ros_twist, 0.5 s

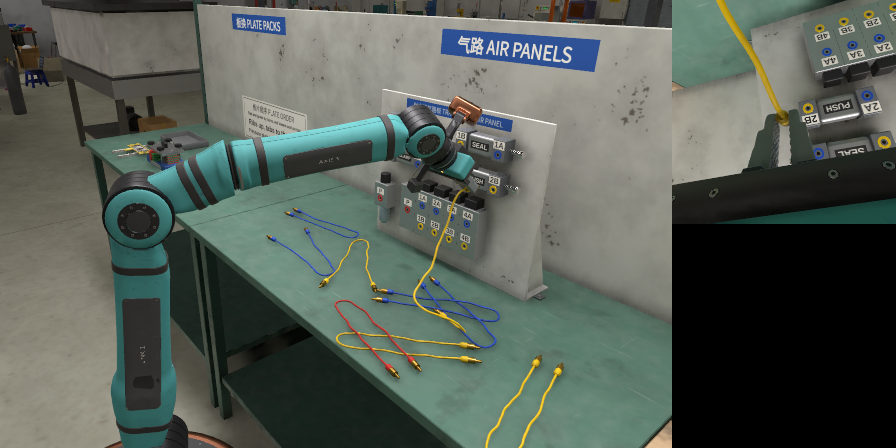R 810 43 1193, 70 26 -67, -34 94 0, 12. Base. Camera 214 -944 1597, 25 88 -41, 96 -28 0

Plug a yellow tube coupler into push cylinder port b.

twist: {linear: {x: 0.087, y: 0.076, z: -0.019}, angular: {x: 0.00, y: -0.03, z: 0.04}}
gripper: {position: 0.000}
cmd_vel: {linear: {x: 0.000, y: 0.000}, angular: {z: 0.000}}
